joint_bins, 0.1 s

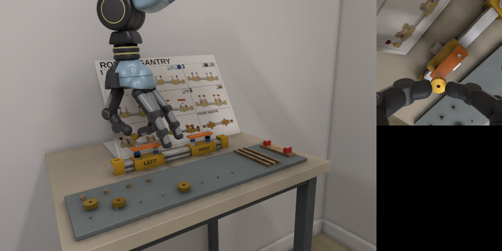R joints 40 69 39 60 -41 63 -172, 862 -339 89, -1 0 -100, -98 19 1, 17, tips 0 -22 158, 30 100 174, 0 18 160, -30 97 176. Torso joints 620. Camera 618 261 272, 18 -95 -26, -98 -17 -5

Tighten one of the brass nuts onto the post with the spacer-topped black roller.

128 128 128 128 128 128 128 4 128 128 128 128 126 129 128 128 128 128 128 128 128
